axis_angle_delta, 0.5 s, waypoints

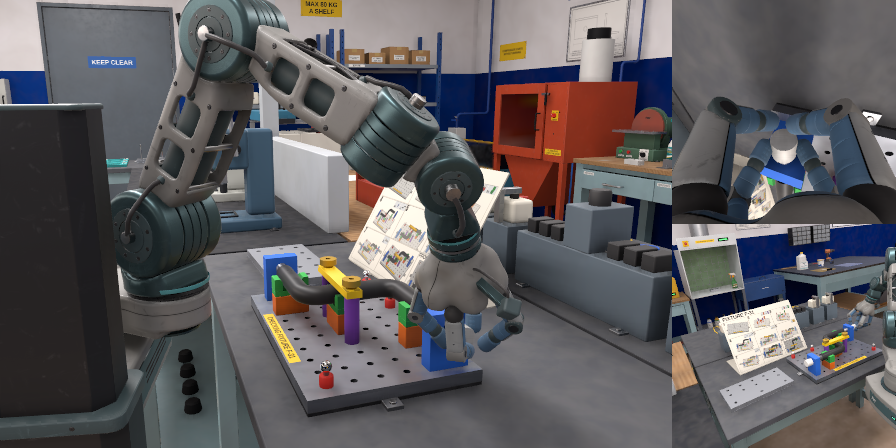R -98 -539 88, 34 -26 -91, 51 86 -6, 33, tips 0 -21 152, 16 0 151, 0 31 157, -31 0 157. Base. Camera -761 -294 401, 97 -10 -22, -11 -99 -1

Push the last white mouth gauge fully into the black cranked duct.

position: 0.9 0.2 0.0; rotation: 0.16 -0.94 0.29 0.1; gripper: 1.8; thumb: 0.0 0.1 -0.1; index: 0.0 0.0 0.0; middle: 0.0 -1.8 -0.8; ring: 1.8 0.0 -0.8
base: 0.0 0.0 0.0
